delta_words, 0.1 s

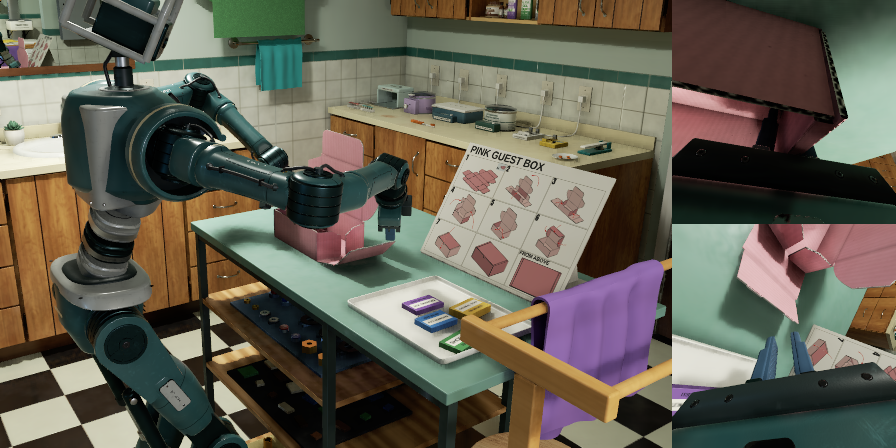R 124 520 1500, 7 80 59, 9 -60 80, 20. L -78 619 1837, 38 89 24, -55 1 84, 19. Base. Camera 641, 0 32 95, 100 0 0

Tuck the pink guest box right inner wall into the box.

R right 9 down 42 away 1 tipaway 6 ccw 11 tipright 4 L down 7 tipaway 0
